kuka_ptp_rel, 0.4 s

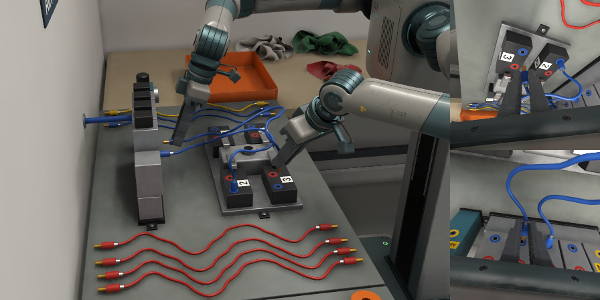R joints 92 -5 -95 74 -107 81 -101, 685 158 942, 34 2 -94, -4 100 0, 13. L joints 57 89 -60 133 97 -55 -17, 456 335 968, 31 -49 -82, 84 54 0, 13. Torso joints 682. Base. Camera 702 1388 1583, -10 -87 -48, -99 11 0

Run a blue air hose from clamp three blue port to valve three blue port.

R: PTP_REL {A1 0.04, A2 0.02, A3 0.01, A4 0.17, A5 -0.03, A6 0.05, A7 0.14}
R: GRIP(0.3)
L: PTP_REL {A1 -1.43, A2 -0.10, A3 -1.00, A4 -0.19, A5 -1.53, A6 1.76, A7 -0.33}
L: GRIP(0.0)
